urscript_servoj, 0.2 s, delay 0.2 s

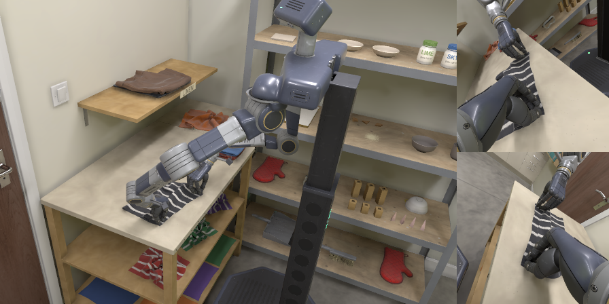R joints -47 3 27 76 34 -56 -64, 387 20 816, 3 5 -100, 36 93 6, 2, tips 15 28 124, 20 41 122, 4 49 124, -13 49 122, -28 49 109. L joints 47 64 -130 49 -33 54 59, 434 246 816, 0 -5 -100, 8 100 -5, 4, tips 16 -29 124, 21 -47 124, 4 -48 125, -12 -48 122, -28 -49 109. Torso joints 731. Base. Camera -208 1265 1837, 30 -81 -50, -92 -39 7
servoj([-0.8153, 0.0608, 0.4752, 1.3330, 0.5999, -0.9777, -1.1089]) # right
rq_move(250) # right
set_thumb([0.015, 0.028, 0.124]) # right
set_index([0.020, 0.041, 0.122]) # right
set_middle([0.004, 0.049, 0.124]) # right
set_ring([-0.013, 0.049, 0.122]) # right
set_little([-0.028, 0.049, 0.109]) # right
servoj([0.8201, 1.1252, -2.2667, 0.8571, -0.5792, 0.9355, 1.0319]) # left
rq_move(246) # left
set_thumb([0.016, -0.029, 0.124]) # left
set_index([0.021, -0.047, 0.124]) # left
set_middle([0.004, -0.048, 0.125]) # left
set_ring([-0.012, -0.048, 0.122]) # left
set_little([-0.028, -0.049, 0.109]) # left
set_torso([0.731])
set_base([0.000, 0.000, 0.0000])

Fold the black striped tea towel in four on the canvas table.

servoj([-0.8217, 0.0689, 0.4673, 1.3477, 0.5642, -0.9961, -1.0665]) # right
rq_move(143) # right
set_thumb([0.015, 0.015, 0.123]) # right
set_index([0.021, 0.075, 0.126]) # right
set_middle([0.004, 0.076, 0.125]) # right
set_ring([-0.013, 0.073, 0.122]) # right
set_little([-0.028, 0.077, 0.109]) # right
servoj([0.8334, 1.1467, -2.2671, 0.9294, -0.6266, 0.8915, 1.0938]) # left
rq_move(136) # left
set_thumb([0.015, -0.013, 0.124]) # left
set_index([0.021, -0.075, 0.126]) # left
set_middle([0.004, -0.076, 0.126]) # left
set_ring([-0.012, -0.072, 0.122]) # left
set_little([-0.029, -0.074, 0.110]) # left
set_base([0.000, 0.000, -0.0003])
